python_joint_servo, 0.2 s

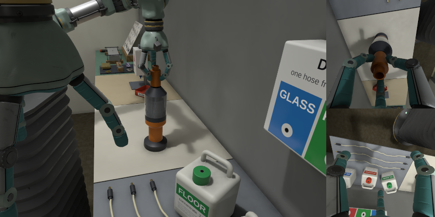R joints -24 133 31 110 -81 92 99, 404 -328 360, 0 0 -100, 0 100 0, 142, tips 0 -82 147, 71 41 147, -71 41 147. L joints 115 41 -104 106 -106 105 -109, 472 201 289, 2 -1 -100, -74 -67 -1, 28, tips 0 21 145, 21 -12 146, -18 -11 145. Torso joints 357. Base. Camera 546 -531 526, -5 90 -44, 100 7 2
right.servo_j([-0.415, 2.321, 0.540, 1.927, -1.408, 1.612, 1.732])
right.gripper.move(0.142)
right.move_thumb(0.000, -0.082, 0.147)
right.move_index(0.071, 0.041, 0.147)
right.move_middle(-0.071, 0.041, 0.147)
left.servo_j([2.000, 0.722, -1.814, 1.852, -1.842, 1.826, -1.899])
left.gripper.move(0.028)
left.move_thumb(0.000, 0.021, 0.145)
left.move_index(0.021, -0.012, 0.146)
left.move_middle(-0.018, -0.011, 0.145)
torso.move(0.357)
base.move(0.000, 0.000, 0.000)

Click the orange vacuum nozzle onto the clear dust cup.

right.servo_j([-0.420, 2.325, 0.542, 1.921, -1.406, 1.612, 1.729])
left.servo_j([1.958, 0.725, -1.823, 1.865, -1.862, 1.791, -1.875])
left.gripper.move(0.014)
left.move_thumb(0.000, -0.007, 0.129)
left.move_index(-0.016, 0.008, 0.119)
left.move_middle(0.017, 0.010, 0.118)
